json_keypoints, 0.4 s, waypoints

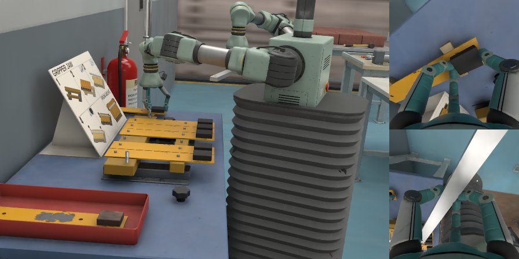R 339 -282 184, 0 0 -100, -100 0 0, 21, tips 0 -30 147, 9 10 142, -7 10 142. L 599 -16 35, -4 -2 -100, -94 -35 4, 31, tips 0 57 146, 5 -5 145, -6 -5 145. Base. Camera -247 1578 516, 36 -88 -30, -92 -39 5
{"right": {"points": [339.6, -282.8, 303.7, 359.9, -282.3, 183.7, 319.1, -282.3, 183.7], "thumb": [0.0, -29.6, 146.6], "index": [8.9, 9.8, 141.9], "middle": [-7.3, 9.9, 141.9]}, "left": {"points": [603.2, -13.7, 155.1, 574.7, -25.2, 36.3, 622.8, -7.4, 34.1], "thumb": [0.0, 57.2, 146.4], "index": [4.6, -4.5, 145.0], "middle": [-5.6, -4.6, 144.8]}, "base": [0.0, 0.0, 0.000]}

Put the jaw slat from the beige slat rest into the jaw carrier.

{"right": {"points": [339.9, -282.3, 305.4, 352.8, -282.0, 185.4, 327.3, -282.0, 185.3], "thumb": [0.0, 6.3, 126.6], "index": [8.6, -13.0, 134.7], "middle": [-7.4, -13.0, 134.7]}, "left": {"points": [596.4, -15.5, 164.7, 572.8, -25.0, 44.2, 625.3, -5.6, 45.3], "thumb": [0.0, 22.7, 140.6], "index": [-23.9, 13.8, 117.4], "middle": [24.1, 13.7, 117.2]}, "base": [0.0, -0.1, 0.000]}
